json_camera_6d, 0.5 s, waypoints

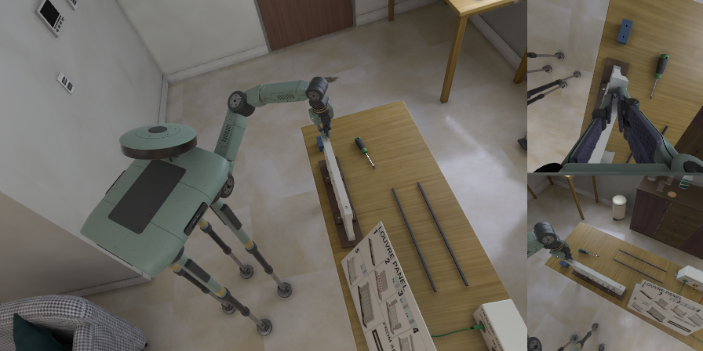R 260 -181 1438, 26 56 79, 89 -46 3, 7. Base. Camera 2170, -26 -56 -79
{"arm": {"position": [0.260, -0.181, 1.438], "rotation": [-0.378, -0.695, 0.612, 0.889, -0.456, 0.032], "gripper": 0.007}, "base": [0.000, 0.000, 0.000]}

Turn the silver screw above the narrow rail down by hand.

{"arm": {"position": [0.253, -0.181, 1.440], "rotation": [0.660, -0.700, 0.275, 0.705, 0.450, -0.548], "gripper": 0.000}, "base": [0.001, 0.000, 0.000]}
